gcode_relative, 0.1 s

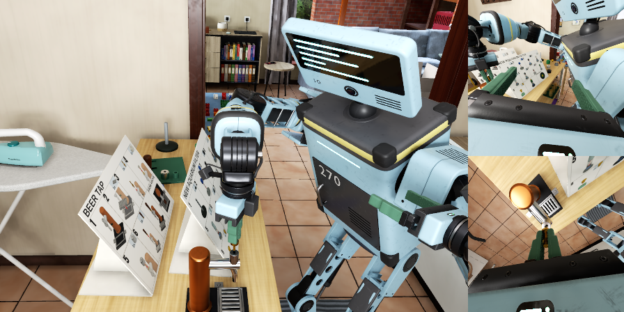R 522 90 241, -1 -1 -100, -78 -62 1, 9. L 258 268 376, 3 -100 -7, -98 -1 -21, 110. Base. Camera 843 631 783, -44 -76 -48, -88 48 4

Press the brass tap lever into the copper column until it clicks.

T1 G91 G1 X0.0 Y0.0 Z0.0 A0.0 B0.0 C0.0 S0.0
